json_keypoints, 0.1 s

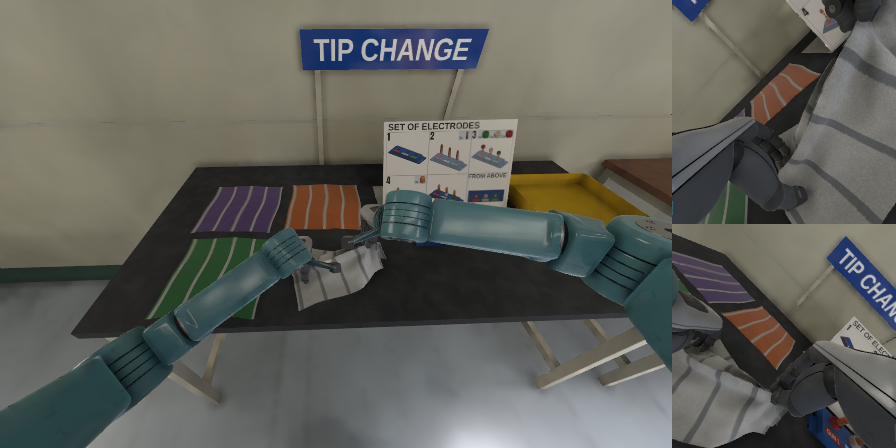R 543 -76 119, 10 1 -100, 99 9 10, 0, tips 15 41 123, 22 50 126, 6 50 124. L 539 78 20, 2 0 -100, -100 -7 -2, 50, tips 15 -14 124, 21 -79 126, 4 -79 125. Base. Head 0 43. Camera 155 0 537, 73 0 -68, 0 -100 0
{"right": {"points": [530.9, -77.6, 238.8, 532.9, -77.1, 118.4, 552.7, -75.2, 120.4], "thumb": [15.4, 40.8, 123.5], "index": [22.1, 50.3, 125.7], "middle": [5.9, 49.7, 124.2]}, "left": {"points": [536.4, 77.3, 140.0, 504.1, 75.3, 19.3, 573.6, 80.2, 20.7], "thumb": [15.3, -14.4, 124.2], "index": [21.2, -79.3, 125.7], "middle": [4.3, -79.0, 125.4]}, "base": [0.0, 0.0, 0.000], "head": [-0.001, 0.751]}

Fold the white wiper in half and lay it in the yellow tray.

{"right": {"thumb": [21.0, 78.7, 101.4], "index": [17.7, 22.2, 109.5], "middle": [4.8, 37.8, 117.4]}, "left": {"points": [536.4, 77.4, 133.0, 504.2, 75.3, 12.3, 573.5, 80.2, 13.7], "thumb": [15.5, -14.4, 124.2], "index": [21.2, -79.4, 125.7], "middle": [4.3, -79.1, 125.4]}}
